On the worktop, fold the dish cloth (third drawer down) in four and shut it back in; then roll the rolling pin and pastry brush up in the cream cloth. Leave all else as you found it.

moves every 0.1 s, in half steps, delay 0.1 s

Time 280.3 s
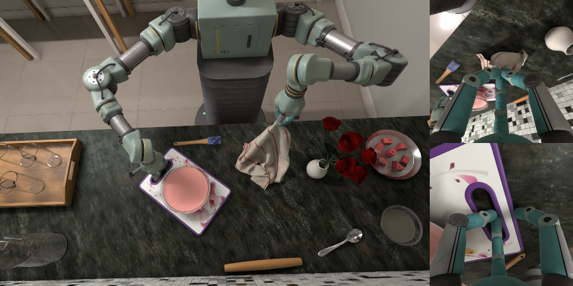C569 R430742316499600501490499599021t500483644i523519646m495493641e394670374 L549691345494598480599504489001t500508647i507496647m493495647e620651370

R543510489t500507497i480483491m513502495 L494430487
Ri479483490m514502494 L496458494
Rt500508496i478482489m515501493
Rt500509495i477482488m516501492
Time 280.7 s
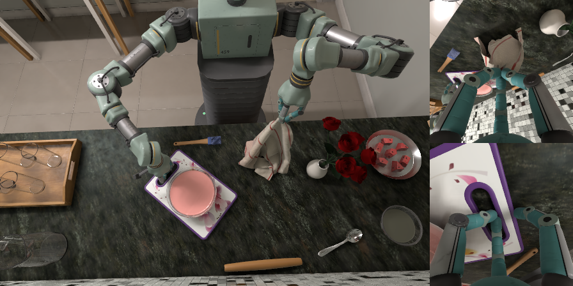C569 R436742314498600501493499600020t500484644i523518646m495493641e397670370 L549679342490595472599506486001t500508647i507496647m493495647e620645372

Ri476481487m517500491
R502498501500500500500t500510495i475481487m518500491
Rt500511495i474480486m519499490
Rt500512494i473480485m520499489
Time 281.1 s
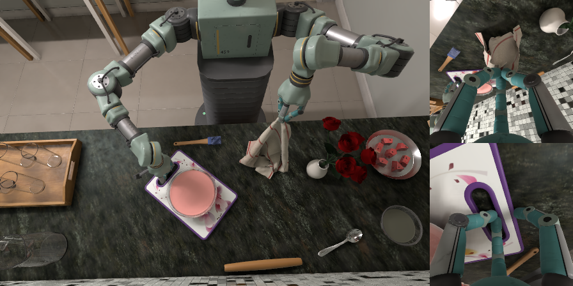C569 R436742314498600501493499600020t500484643i523518646m495493641e398670370 L548679342490595472599506486001t500508647i507496647m493495647e619645372

Ri473479485m521498487
Rt500513493i473479484m522498486
Ri472478483m523497485
Rt500514492i472478482m524497484
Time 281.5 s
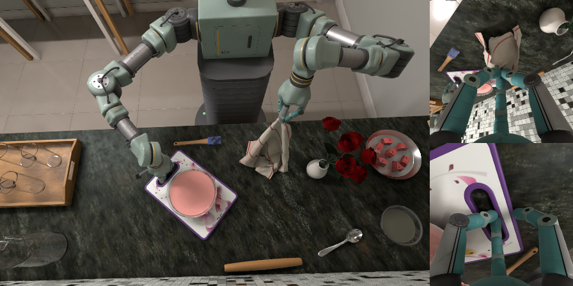C569 R436742314498600501493498600019t500484643i521518646m494492641e397669370 L548679342490595472599506486001t500508647i507496647m493495647e620645372

hold
hold
hold
hold
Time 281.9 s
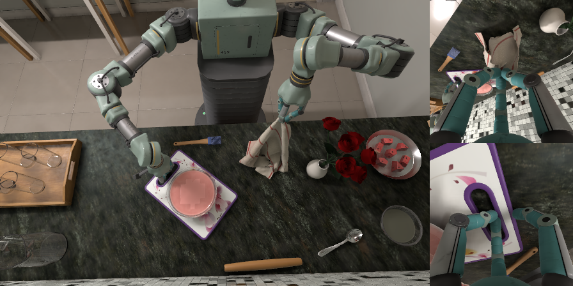C569 R436742314498600501493498600019t500484643i521517646m494492641e397669370 L548679342490595472599506486001t500508647i507496647m493495647e619645372

hold
R507500498 L502494501
R509500499 L502490501497500501500
R513500499 L502480501495500502500
